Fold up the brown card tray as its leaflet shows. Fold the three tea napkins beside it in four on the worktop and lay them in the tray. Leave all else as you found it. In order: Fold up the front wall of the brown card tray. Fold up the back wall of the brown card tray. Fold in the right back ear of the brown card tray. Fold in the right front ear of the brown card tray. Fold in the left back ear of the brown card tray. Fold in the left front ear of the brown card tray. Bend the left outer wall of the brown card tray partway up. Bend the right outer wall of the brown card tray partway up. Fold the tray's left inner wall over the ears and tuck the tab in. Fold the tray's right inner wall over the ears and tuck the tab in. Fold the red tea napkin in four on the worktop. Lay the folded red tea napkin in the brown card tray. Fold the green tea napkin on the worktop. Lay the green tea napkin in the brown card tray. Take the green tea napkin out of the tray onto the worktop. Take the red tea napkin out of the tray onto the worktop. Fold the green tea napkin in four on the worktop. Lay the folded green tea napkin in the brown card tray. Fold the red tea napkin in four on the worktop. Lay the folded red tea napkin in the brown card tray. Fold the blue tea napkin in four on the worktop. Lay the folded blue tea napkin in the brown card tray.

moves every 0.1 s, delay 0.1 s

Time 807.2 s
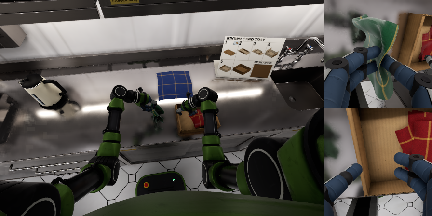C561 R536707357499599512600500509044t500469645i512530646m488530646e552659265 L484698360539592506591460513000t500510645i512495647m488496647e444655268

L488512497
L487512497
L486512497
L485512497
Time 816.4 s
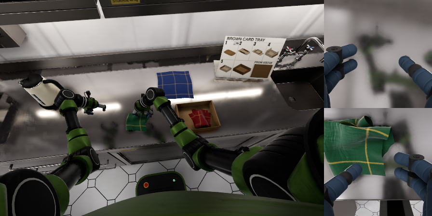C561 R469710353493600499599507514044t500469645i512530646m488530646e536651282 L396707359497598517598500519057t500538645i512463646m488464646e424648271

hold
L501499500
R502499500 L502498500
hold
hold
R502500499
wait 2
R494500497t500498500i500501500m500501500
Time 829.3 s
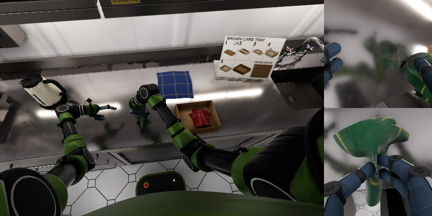C561 R466699351500600502599500511000t500489645i512505647m488507647e534651281 L413710356553581526576441527100t500559646i512442647m488442647e419647271

L513502495503498486500
L509501497
L506500498
L503500499501500498500
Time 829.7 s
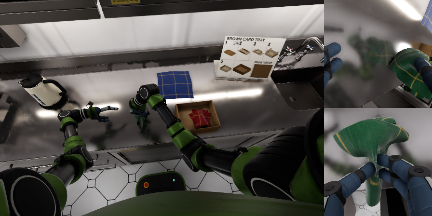C561 R466699351500600502599500511000t500489645i512505647m488507647e534651281 L418711355564571530565429527100t500559646i512442647m488442647e418646272

L502499499
hold
hold
R505500500500500501500 L505499498499501503500
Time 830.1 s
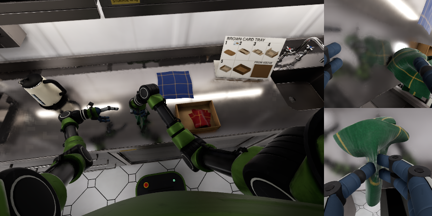C561 R466699351500600502599500511000t500489645i512505647m488507647e534651281 L418711355566569530564428526100t500559646i512442647m488442647e417646272

R509501500500500502500 L508499498497502506500
R513503501500500503500 L512499497496503509500
R515503502500500504500 L514498498496503511500
R517504503500500504500 L516498497496504513500
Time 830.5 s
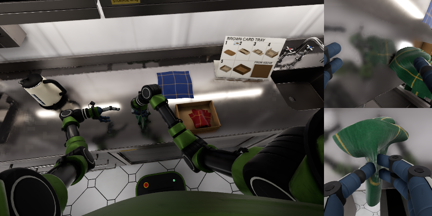C561 R469700351498600502599502511000t500489645i512505647m488507647e536651280 L420711355562574527569433527100t500559646i512442647m488442647e420647271

R518504503500500505500 L517498498495504514500
R520505503500499504500 L519499497494505515500
R522505503500499504500 L520499497494505516500
R523505503499499503500 L522499496494506517500
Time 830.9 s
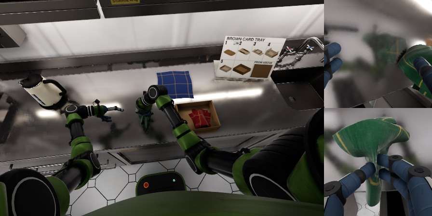C561 R474701352493600501599506511000t500489645i512505647m488507647e538652279 L425711354551584520579445527100t500559646i512442647m488442647e425650268

R524506503 L522499497494506519500
R525506503500500502500 L523499497494506519500
R525506503500499502500 L523499497494506520500
R525505503 L523499496495505519500
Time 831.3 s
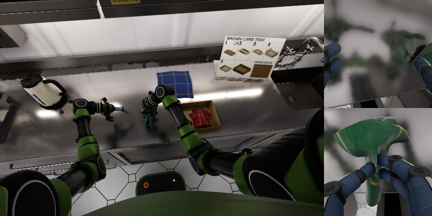C561 R481703354491600501599509512000t500489645i512505647m488507647e541653278 L431712353534593511590464525100t500559646i512442647m488442647e431651265

R524505503 L523499496495505519500
R522504503 L521499497496505517500
R520504502 L520500497496505516500
R518503502 L517500497497504514500
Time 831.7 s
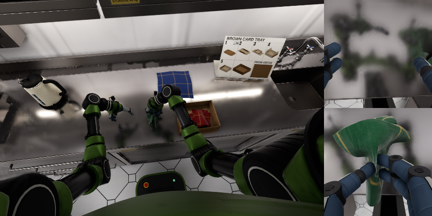C561 R488705355490599500599510513000t500489645i512505647m488507647e544653277 L437712352516599504596484521100t500559646i512442647m488442647e435652264

R517503502500499500500 L516500497497504513500
R515502502 L514500497498503512500
R513502501 L513499498498503511500
R509501500 L509499498
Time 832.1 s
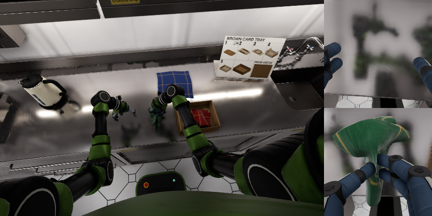C561 R493706356490599500599510513000t500489645i512505647m488507647e545654276 L442712352501600500599498517100t500559646i512442647m488442647e439653263

hold
hold
hold
hold
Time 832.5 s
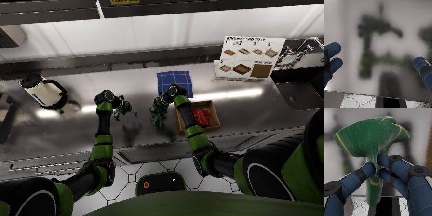C561 R494706356490599500599510514000t500489645i512505647m488507647e545654276 L443712352497600499599503516100t500559646i512442647m488442647e440653263

hold
hold
L500500499
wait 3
R500492499
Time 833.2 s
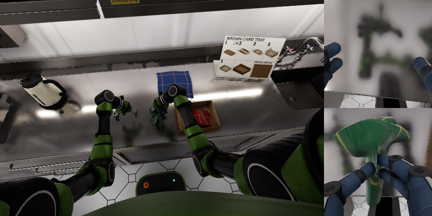C561 R494706356490599500599510514000t500489645i512505647m488507647e545654276 L443712352497600500599503516100t500559646i512442647m488442647e440653263

R500484499501501499500
R501476499501502498500
R501474498501502497500
R502473498501502496500
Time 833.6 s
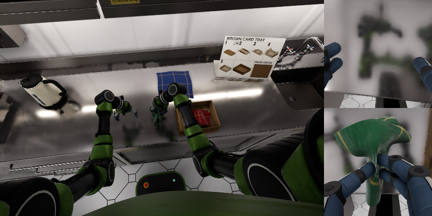C561 R494702356491600501599509512000t500489645i512505647m488507647e545654276 L443712351497600499599503516100t500559646i512442647m488442647e440653263

R503473498502502497500
R504472498502502497500
R506473498502503497500
R507474498502503497500
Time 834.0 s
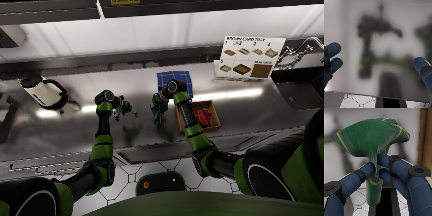C561 R495693356494600503599505510000t500489645i512505647m488507647e545654276 L443712352497600499599503516100t500559646i512442647m488442647e440653263

R509475499502503497500
R513477499502504498500
R520479498502504498500
R532481498503505499500
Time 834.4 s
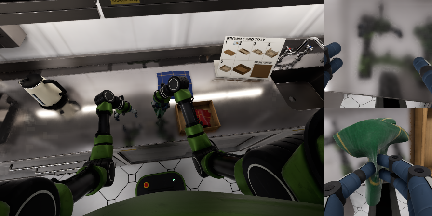C561 R498686356497600505600503507000t500489645i512505647m488507647e545654275 L443712352497600499599503516100t500559646i512442647m488442647e440653263

R544482498504505499500
R556484498504505499500
R563487498504505499500 L501499498500500501500
R564491498504504499500
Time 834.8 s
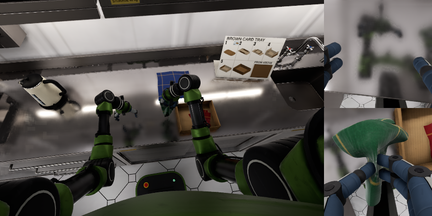C561 R512681356498600509600502502000t500489645i512505647m488507647e548655272 L443712351497600500599503516100t500559646i512442647m488442647e440653263

R562495498504504499500
R560498497504503499500
R558499497503503499500
R555500496503503499500
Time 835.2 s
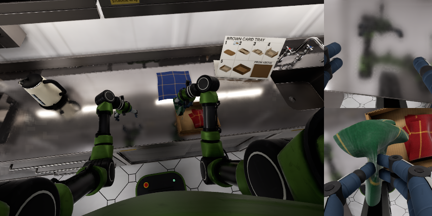C561 R531679356499599514600501498000t500489645i512505647m488507647e552656268 L443712351496600499599504516100t500559646i512442647m488442647e440653263

R553501496
R550501497503502499500
R548502497
R544503498503501499500
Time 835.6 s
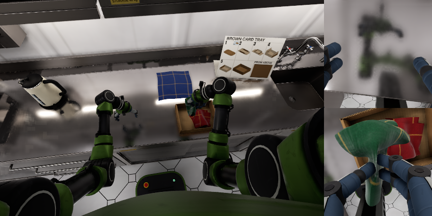C561 R548679355500599517600501495000t500489645i512505647m488507647e554656266 L443712351496600499599504516100t500559646i512442647m488442647e440653263

R541505498
R537507498502500499500
R534508498
R531510498502499500500
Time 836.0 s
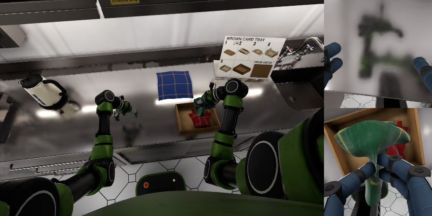C561 R560681355500598519600501495000t500489645i512505647m488507647e555656265 L443712351496600499599504516100t500559646i512442647m488442647e440653263

R528510498
R526512498502499500500
R524511498
R518508498
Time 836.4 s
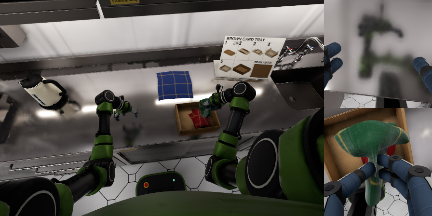C561 R570687356500598521600501495000t500489645i512505647m488507647e556658267 L444715354496600499599504515100t500559646i512442647m488442647e439656266

hold
hold
hold
hold
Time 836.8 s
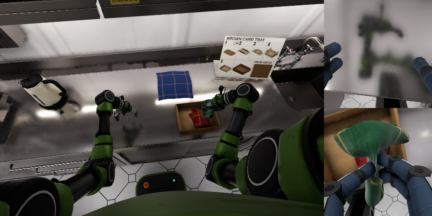C561 R574689356500598521600501495000t500489645i512505647m488507647e557658268 L444715354496600499599504515100t500559646i512442647m488442647e439656266

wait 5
R499503499500499500500
R499506499499498499500
R499509499499497499500
R498510499499497499500
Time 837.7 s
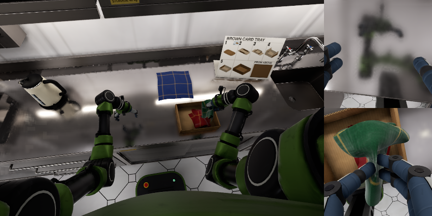C561 R574690356500598521600501496000t500489645i512505647m488507647e557658268 L444715354496600499599504515100t500559646i512442647m488442647e439656266

R498511500498497500500
R497513500498497500500
R496514500498497500500
R494514499498497500500
